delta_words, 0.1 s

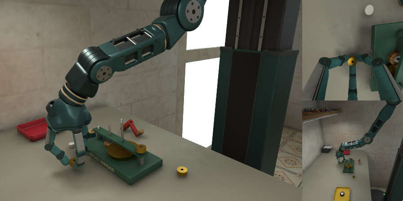R -190 309 484, 0 100 0, 99 0 16, 21, tips 0 -19 152, 16 9 153, -16 9 152. Base. Camera 340, 0 31 95, 100 0 0

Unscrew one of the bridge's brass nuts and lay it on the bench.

R down 12 tipaway 0 close 15t500505498i495495496m504497498
